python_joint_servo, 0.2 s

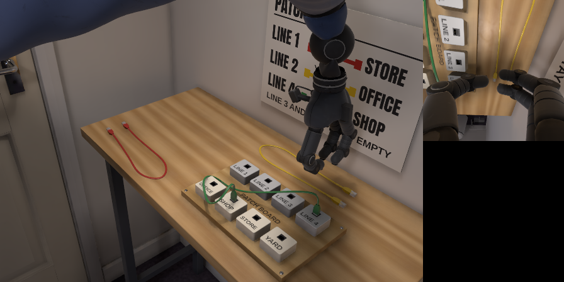R joints -7 112 -17 92 -65 15 131, 522 -898 89, -1 -11 -99, 81 -59 6, 16, tips 0 -20 158, 15 19 160, -15 18 159. Torso joints 655. Base. Camera -203 -790 605, 82 15 -55, 19 -98 1
arm.servo_j([-0.130, 1.961, -0.304, 1.605, -1.130, 0.260, 2.283])
arm.gripper.move(0.016)
arm.move_thumb(0.000, -0.020, 0.158)
arm.move_index(0.015, 0.019, 0.160)
arm.move_middle(-0.015, 0.018, 0.159)
torso.move(0.655)
base.move(0.000, 0.000, 0.000)

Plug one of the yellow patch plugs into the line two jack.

arm.servo_j([-0.231, 1.928, -0.232, 1.575, -1.155, 0.188, 2.474])
arm.move_index(0.015, 0.019, 0.161)
arm.move_middle(-0.015, 0.019, 0.159)
